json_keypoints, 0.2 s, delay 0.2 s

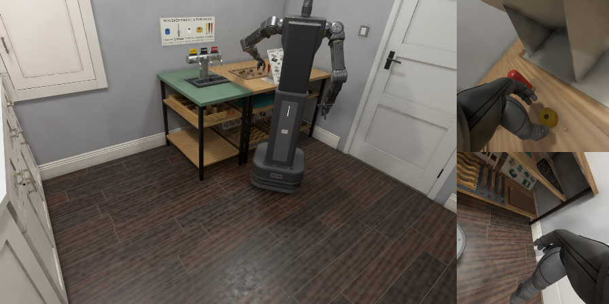R 164 -301 600, -7 -18 -98, 99 13 -10, 81, tips 13 -10 103, 18 89 104, 3 90 105, -11 90 102, -24 88 86. L 566 312 822, 0 0 -100, -64 77 0, 47, tips 13 -10 105, 20 -68 106, 5 -69 105, -8 -34 56, -18 -33 50. Base. Camera -1979 40 1515, 82 17 -55, 24 -97 5
{"right": {"points": [172.2, -278.8, 717.4, 113.9, -307.2, 604.6, 213.2, -294.3, 594.9], "thumb": [12.7, -10.4, 103.3], "index": [17.7, 89.0, 104.2], "middle": [3.4, 89.7, 105.3], "ring": [-10.5, 90.0, 102.2], "little": [-23.6, 87.9, 85.7]}, "left": {"points": [565.5, 311.6, 942.5, 544.3, 337.2, 822.4, 586.9, 286.1, 822.5], "thumb": [12.6, -9.6, 104.6], "index": [19.9, -68.3, 105.7], "middle": [5.1, -69.1, 105.4], "ring": [-8.5, -33.8, 56.0], "little": [-17.9, -32.9, 50.2]}, "base": [0.0, 0.0, 0.000]}

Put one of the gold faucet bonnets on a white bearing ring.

{"right": {"points": [171.9, -278.7, 717.4, 113.8, -307.1, 604.5, 213.1, -294.1, 594.9], "thumb": [12.5, -10.3, 103.3], "index": [17.8, 89.0, 104.3], "middle": [3.3, 89.6, 105.3], "ring": [-10.6, 89.9, 102.2], "little": [-23.7, 87.8, 85.8]}, "left": {"points": [565.0, 311.5, 931.2, 544.2, 337.2, 811.1, 587.2, 286.2, 811.2], "thumb": [12.7, -9.3, 104.6], "index": [19.9, -68.1, 105.7], "middle": [5.1, -69.6, 105.4], "ring": [-8.5, -33.9, 56.3], "little": [-18.0, -32.9, 49.8]}, "base": [0.1, -0.2, 0.000]}
